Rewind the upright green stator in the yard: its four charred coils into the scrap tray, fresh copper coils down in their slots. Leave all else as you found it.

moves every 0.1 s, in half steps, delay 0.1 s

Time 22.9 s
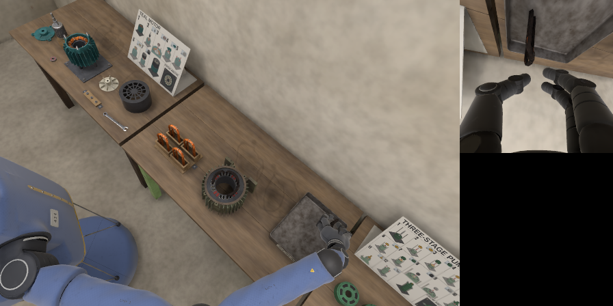C562 R626792330536568564413500549020t500478676i515521678m485520678e491739231

R391478530499510502500t500502499i500498499m500498499
R388482533500510500500t500499501i500501501m500501501
R390486534500510500500m500501500e474504437
R390488534499510502500i500501501e477498451
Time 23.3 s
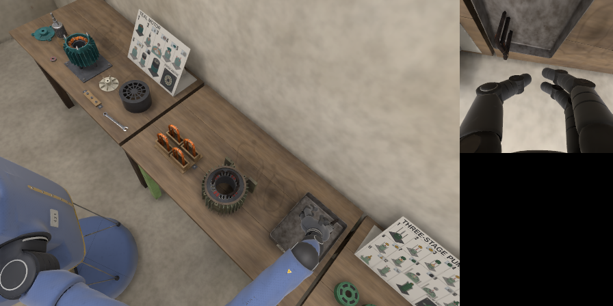C562 R604787337541568560418500557019t500478676i515520678m485520678e484740214

R389486536501510503500e479498458
R388486533501512503500e483500466
R390486532499512502500e484494473
R390486534499510502500
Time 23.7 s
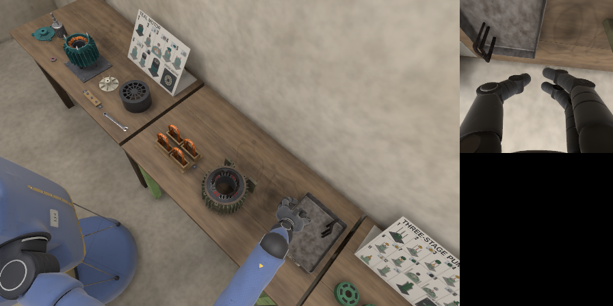C562 R581785343547568556423500564021t500478677i515521678m485521678e480739206

R390488534499510502500
R391486535499510502500
R392488533499512502500
R390488534497512501500e504478512
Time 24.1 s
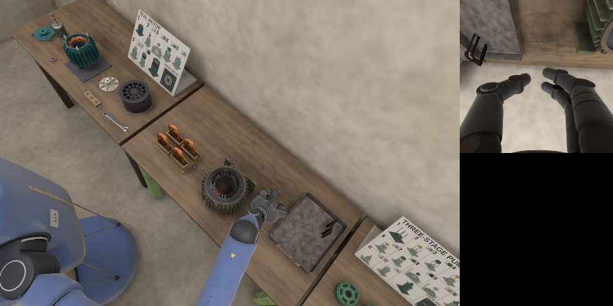C562 R559782349551569552429500570021t500478677i515521678m485521678e479737205

R388488533497512501500e507470522
R389490536497512501500e511466529
R393498536499512502500e515468542
R400508534499510502500
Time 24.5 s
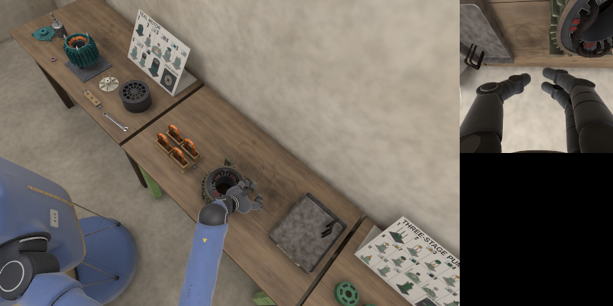C562 R537780356556569547436500577021t500478677i515521678m485521678e481731210

R420526526497508501500
R444542518497506501500
R473542509
R488534504
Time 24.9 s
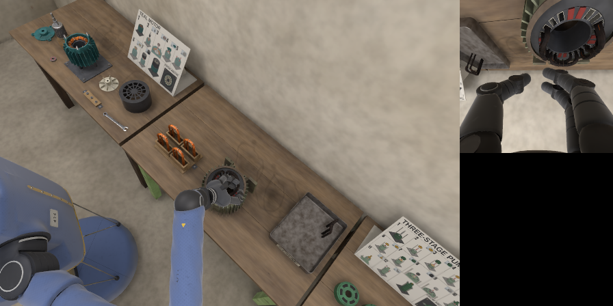C562 R522785360558569543440500580021t500478677i515521678m485521678e484730216

R496518501499500502500
R497506501
hold
hold
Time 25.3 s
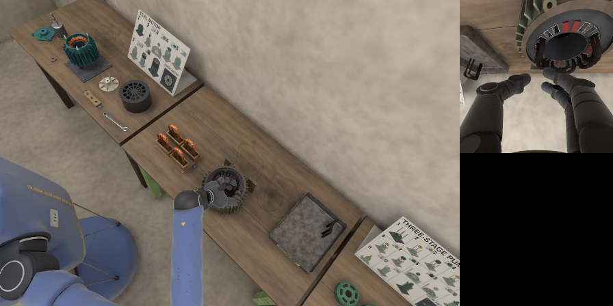C562 R522789360558569543440500580021t500478677i515521678m485521678e484731217

R497508501
R495518502
R495530502
R495536502e501516496
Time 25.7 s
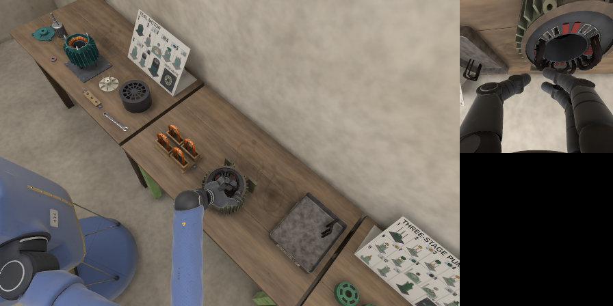C562 R522791360557570543440500580021t500478677i515521678m485521678e485733217

R496540501500498500500e499516491
R496538501
R498530499
R497524501
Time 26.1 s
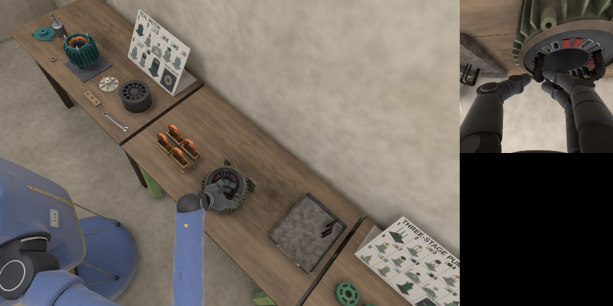C562 R522800360557570543440500580021t500478677i515521678m485521678e485736216

R497512501
hold
hold
Rt500505500i500495500m500496500
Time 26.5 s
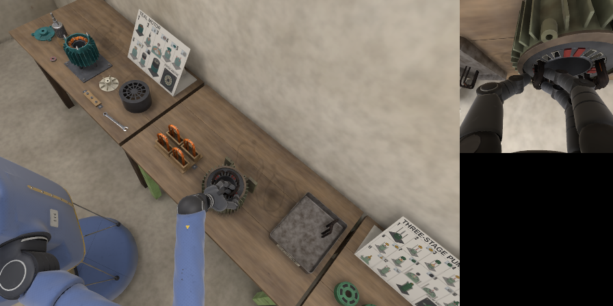C562 R521801361557570544439500580020t500478677i515521678m485521678e485737216

Rm500495500
Rt500506500i500495500m500495500
Rt500506500i500494500m500495500
Rt500501500m500499500
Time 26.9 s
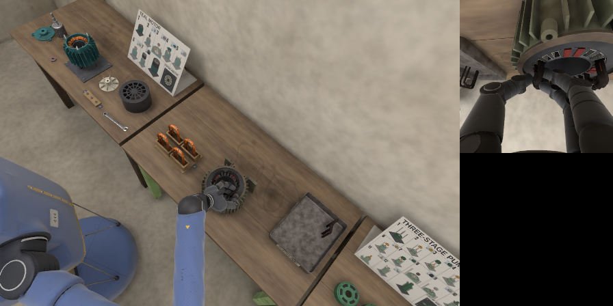C562 R522801360557570544439500580011t500483677i515516679m485517678e485737216

Rt500505498i500497499m500497499
Rt500512494i500492496m500491496
Rt500520491i500487494m500486494
Rt500521490i500485493m500484493
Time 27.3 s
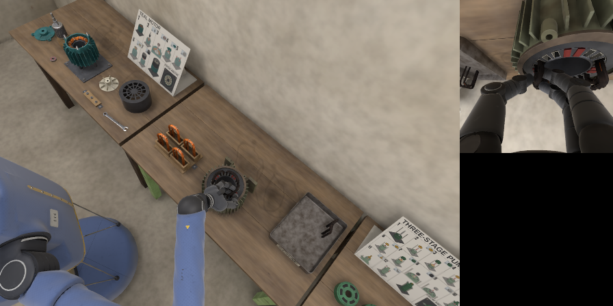C562 R522802361557570544439500580008t500485676i515514678m485515678e485737216

hold
hold
R497486501i500485494
R497472501
R496448501
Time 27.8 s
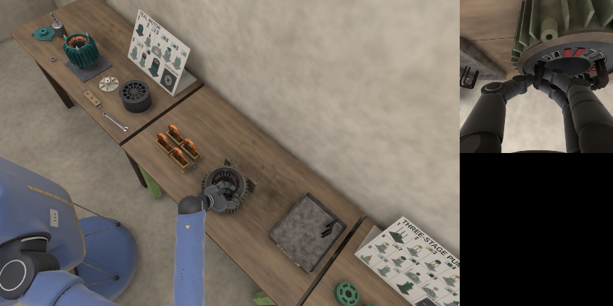C562 R522800361557570544439500580007t500485676i515514678m485515678e485736216

R496430501
R497416501e493456506
R497412501e492450505
R497406501
